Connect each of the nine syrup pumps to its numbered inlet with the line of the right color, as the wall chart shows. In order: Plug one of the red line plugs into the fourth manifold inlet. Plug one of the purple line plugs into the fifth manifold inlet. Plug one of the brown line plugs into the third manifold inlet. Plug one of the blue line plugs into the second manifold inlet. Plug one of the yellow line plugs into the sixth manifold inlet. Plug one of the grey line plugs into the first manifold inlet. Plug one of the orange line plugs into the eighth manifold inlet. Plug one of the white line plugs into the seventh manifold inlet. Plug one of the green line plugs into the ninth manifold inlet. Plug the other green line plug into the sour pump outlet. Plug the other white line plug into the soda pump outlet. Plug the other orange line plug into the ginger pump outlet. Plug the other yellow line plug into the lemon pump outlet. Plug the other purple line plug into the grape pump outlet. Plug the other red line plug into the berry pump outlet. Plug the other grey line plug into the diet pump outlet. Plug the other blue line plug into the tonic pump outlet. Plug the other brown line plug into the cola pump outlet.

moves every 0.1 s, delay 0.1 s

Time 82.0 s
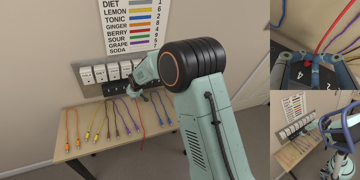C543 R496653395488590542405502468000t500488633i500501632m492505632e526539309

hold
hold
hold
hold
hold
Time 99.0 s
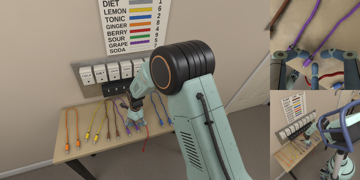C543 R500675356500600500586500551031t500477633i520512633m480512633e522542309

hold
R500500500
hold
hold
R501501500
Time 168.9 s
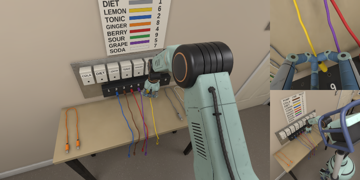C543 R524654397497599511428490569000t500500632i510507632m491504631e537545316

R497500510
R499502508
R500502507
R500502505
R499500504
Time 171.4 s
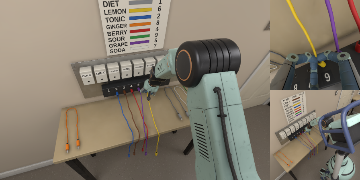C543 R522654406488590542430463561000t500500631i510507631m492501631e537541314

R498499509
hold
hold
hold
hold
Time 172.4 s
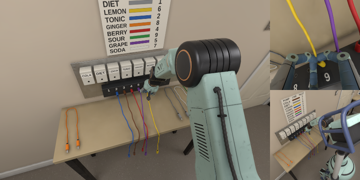C543 R522654406488590542430462561000t500500631i510506632m491500631e537541314

hold
hold
hold
R500500504t500518484i477486477m522491478
R501500499t500508491i484490485m514495486
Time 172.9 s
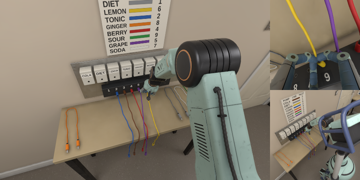C543 R522653405488590543430462561000t500500631i509506632m491500631e538541313

R501500499t500489500i499499496m499504497
R501499499t500481502i509504501m490509501
R502494496t500478504i511506502m490510503
R504489490499501501500t500478503i510509503m493509503
R507483485498505502500t500490500i505504501
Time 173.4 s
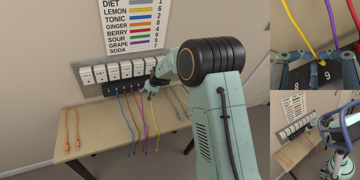C543 R523651403488590543431462561027t500478634i519511633m481509632e538538310

R511481482495510504500t500499499i501501500
R516481481492518506500i499499500m499501500
R522483480490526508500
R525487481489529508500
R527490482489530508500
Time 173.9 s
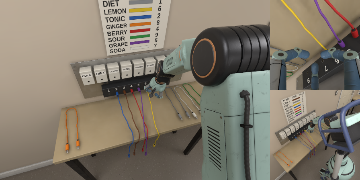C543 R533642392491594533463466586030t500477633i520512633m480511633e542530302

R526493484489530507500
R527494485489530506500
R527496486489531504500
R526497487490530503500
R527499487490531503500
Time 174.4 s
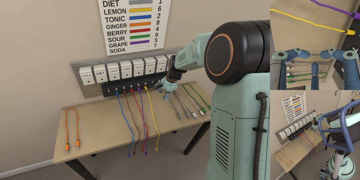C543 R547639383495598519521483596030t500477633i520512633m480511633e547528299

R527500487491531502500
R527502488491531501500
R527503488491531500500
R526505489491531499500
R526506489491531498500
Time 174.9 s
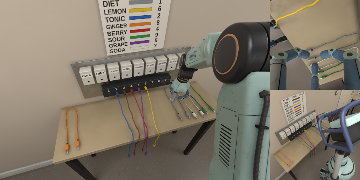C543 R562640376499600504571498570030t500477633i520512633m480511633e551530302

R525509489492532497500
R523513490493529496500
R518516493495522497500
R512517496497513498500
R506511498
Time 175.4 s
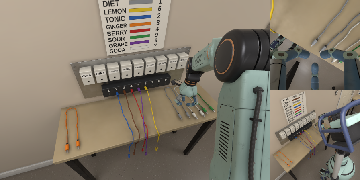C543 R573648371502600492595500531030t500477633i520511633m480511633e556534307

hold
R499500500500500500500
hold
R500500500
hold
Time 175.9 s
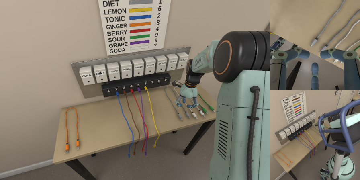C543 R573649371502600492595500530030t500477633i520511633m480511633e556535307

R500501501
R499508506501501500500
R497518511503501501500
R497529511504501501500
R498538507504502501500
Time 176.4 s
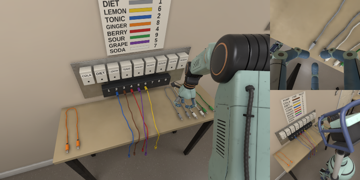C543 R573656375501600495596500529030t500477633i520511633m480511633e556539311

R499543503503502501500
R500541502
R500533501502500500500
R499524500
R499512499
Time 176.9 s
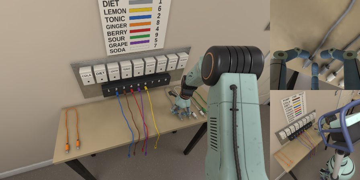C543 R572675376501600498596500527030t500477633i520511633m480511633e558548319

hold
hold
Rt500505500i496497500m504498500
hold
Ri495497500m504498500
Rt500504500i495498500m504497500
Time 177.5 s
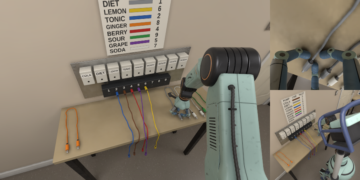C543 R572676376501600499596500527023t500481633i517509633m483510633e558549320

Rt500504500i495498500m504497500
Rt500504500i495498500m504497500
Rt500499500i495497500m501500500
Ri495497500
Ri495497499m499500499
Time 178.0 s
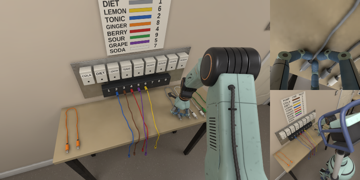C543 R572676376501600499596500527013t500484633i510506633m487508633e558549320

Ri495497499
Ri495497500
hold
Ri495497499
Rt500505498i495497496m504498498
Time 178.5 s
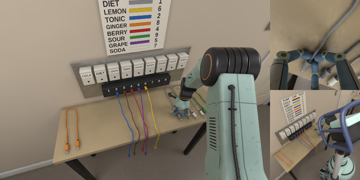C543 R572676376501600499596500527010t500482633i504503633m486508632e558549320

Rt500513492i486492486m514492490
Rt500519486i479488476m522487481
Rt500516489i481488480m517490486
R500496500t500511493i485491487m511493492
R500491500
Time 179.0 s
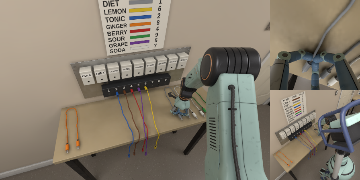C543 R572676376501600499596500527002t500486631i502502631m492505630e558548319

R501482500t500512493m511493490
R500476500i484490486m512492490
R500483500t500513492i484490485m512492489
R500494500i483489484m513491488
Rt500514491
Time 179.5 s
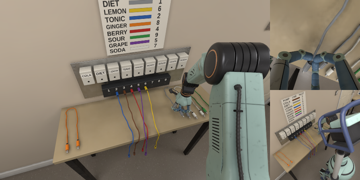C543 R572668376501600499596500527002t500486632i502502632m492506631e557544316

Ri482489483m514491487
Ri482488482
Rt500515490i481488482m515490486
Ri481488481m515490485
Ri480487481
Rt500516489i480487480m516489484
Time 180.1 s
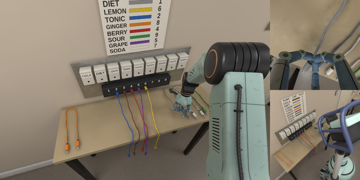C543 R572667376501600499596500527002t500487632i502503632m492506631e557544316

Ri479487479
Rt500517488m517489483
Ri479486478
R500497499t500517487i478486476m518488481
R498484497t500518487m519488481
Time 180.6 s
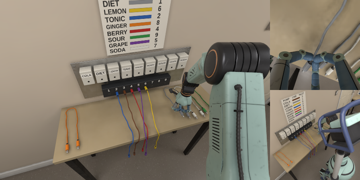C543 R572667376501600499596500527001t500487632i502503632m492506631e557543316

R496468495500499500500i477485475m519488480
R494453492500494501500t500518486m519487480
R493443490500489501500t500519485i476484473m521487478
R493438490499484501500
R493436490497480501500
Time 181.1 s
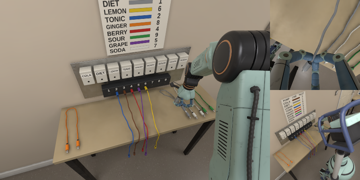C543 R569645372500600500592500538001t500487632i502503632m492506631e554530301

R493438490496478501500
R493438491495475502500
R492437491495473503500
R492437491495472504500
R493438491495471504500
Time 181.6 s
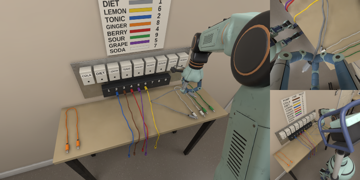C543 R565610367499600493566506575001t500487632i502502632m492506631e551521288

R493438491495469504500
R493437491498468504500
R493438491502468504500t500520485
R493438489507467503500i476485473
R492439489510466502500
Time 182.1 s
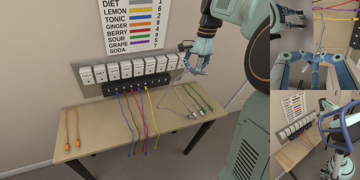C543 R561576361498600492513509599001t500488632i501502632m492506631e549517279

R492438489512466501500m522486477
R492439489512466500500i476484472
R488442487511466498500
R480447485510466497500
R465461481507467497500t500520484
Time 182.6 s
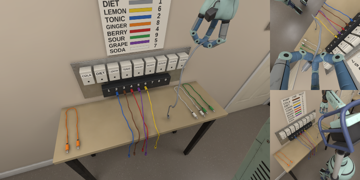C543 R555543355498599513450488586001t500488632i501503632m492506632e547513266

R451477477503467497500
R445491476500468496500
R442499476499469496500
R441502476500470497500
R441503476500471497500
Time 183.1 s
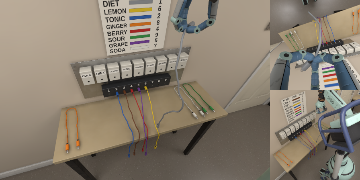C543 R528534343497599516409491541000t500488632i500502632m491505632e546511256

R442503476501473497500
R441503476501474498500
R441502476502476499500
R442504477502479499500
R443511478502482499500
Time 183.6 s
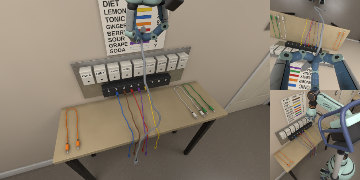C543 R496535330495598518400496494000t500488632i500502632m491505632e547511257

R446521481500485498500
R461538490497491497500
R474555498494496495500
R488562504492500494500
R495564507491501493500
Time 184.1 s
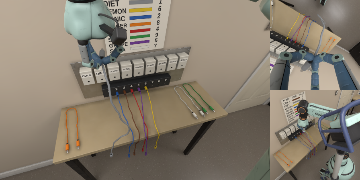C543 R475554324500599513403503475000t500488632i500502632m491505632e540513263

R499564509493500495500
R500563511495500497500
R500561513498500499500
R499560516501500501500
R497559520503500503500
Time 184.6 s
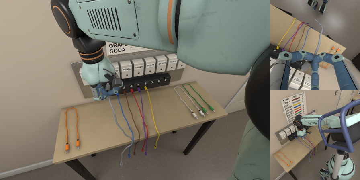C543 R474589330507600503404507475000t500488632i500502632m491505632e533515270

R496557523504500504500
R494556527505500505500
R492555531505500505500
R490552533505500504500
R489552536505500504500
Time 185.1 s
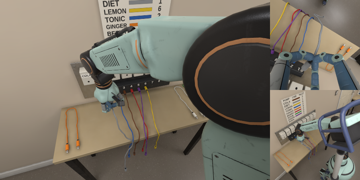C543 R471620344500600510403502475000t500488632i500502632m491505632e524522282

R489550537505500503500
R489549538504500503500
R488546540503500502500
R488543541
R489532537
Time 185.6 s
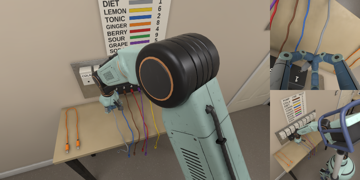C543 R465647365496599515403500475000t500488632i500502632m491505632e512539300

R490519530
R494507517
Rt500519486i478486475m521488479
Rt500517487i480487478m520489482
R500499500t500515490i482488482m517490485
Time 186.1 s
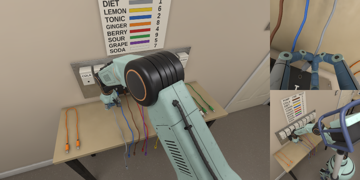C543 R462654375496599516403500475000t500488632i500502632m491505632e509546306

hold
Rt500515489
R499499501500499500500i482488481
R498497508497494499500
R496496514495489497500
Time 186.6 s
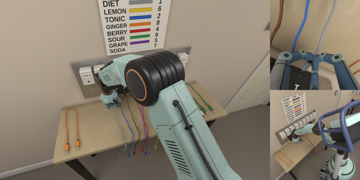C543 R462654376496599516404500474000t500488633i500502632m491505632e509547307

R496497515496491498500
R497500512
R498501509
R497501507
R497502506
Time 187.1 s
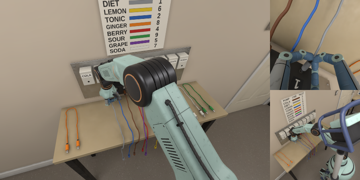C543 R460653382497599511407501464000t500488633i500502632m491505632e507553311

R498501505
R499500504
R499499504501500500500
R499498504504500501500t500517487i480487478m519489482
R499497504507500502500t500519485i478486475m521488479
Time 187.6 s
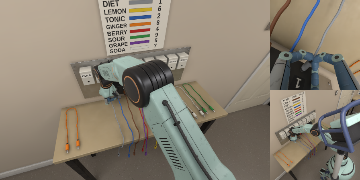C543 R459654384497599512407501464000t500488633i500502632m491505632e507554312

Rt500521483i477485471m523487476
hold
hold
hold
hold
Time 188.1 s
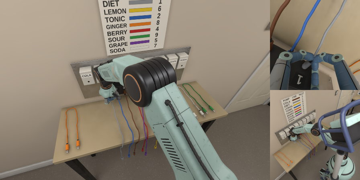C543 R459653385495598517407501464000t500488633i500502632m491505632e507552310

R500501504508500502500
R500501505516500504500
R499499506518500505500
R498500507517500505500m523486476
R497500508511499504500
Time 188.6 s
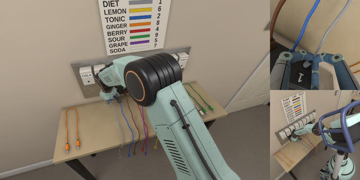C543 R459653387490592537406504465000t500488633i500502632m491506632e509546306

R496499508
R497499508
hold
R497500508
hold
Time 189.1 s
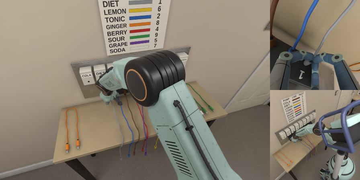C543 R459653388488590542406504465000t500488633i500502632m492505632e509545306

Rt500520484
hold
hold
hold
hold
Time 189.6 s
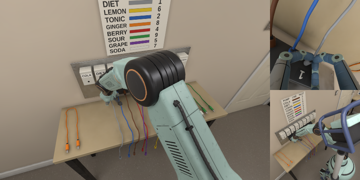C543 R459653388488590542406504465000t500488633i500502632m492505632e509545306

hold
hold
hold
hold
hold
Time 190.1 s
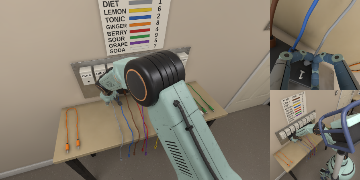C543 R459653388488590542406504465000t500488632i500502632m492505632e509545306

hold
hold
R499500502i477485472
R500500498t500515487i483488479m518489482
R500500497t500503495i500498493m505497494
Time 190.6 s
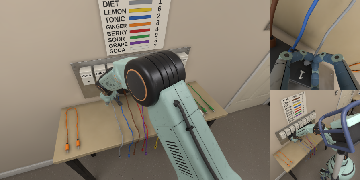C543 R459653387488590543406504465000t500488633i500502632m491505632e509544305

R501499497t500492500i516508500m492505500
R502494495t500489501i520510501m489506502
R502489490500499499500t500488502i522510502m490505503
R500483483499495497500t500494500i512505501
R497481477498489494500t500499500i503502501
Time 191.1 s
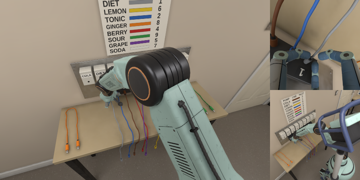C543 R459650383488590542407505463029t500476633i520511632m482510633e511540301

R490481471496481490500i499500500
R484483465495473487500i498499500
R478486464494470487500t500501500
R476490465493469487500
R474493466493468488500
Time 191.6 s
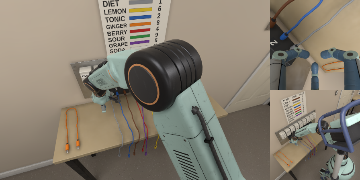C543 R452641366491595531434517427030t500477633i520511632m481511633e509535294

R474496467493468489500
R473498467492468490500
R473499468492468492500
R472500469492468493500
R472503469491468494500
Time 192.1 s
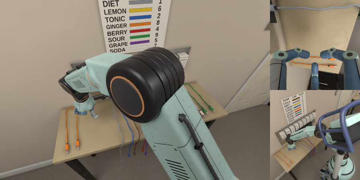C543 R437639347496599514491513401029t500477633i520511632m481511633e501539291

R472505470491468495500
R472507471491467496500
R473510473490468497500
R474514474490469498500
R482517481493478500500
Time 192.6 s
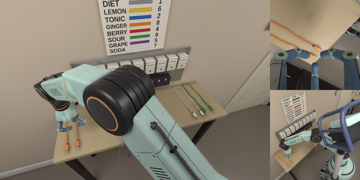C543 R422643331502600496550496414029t500477633i520511632m481511633e489550291

R489517489496488501500
R495510495
R499504499500499500500
R500500500
hold
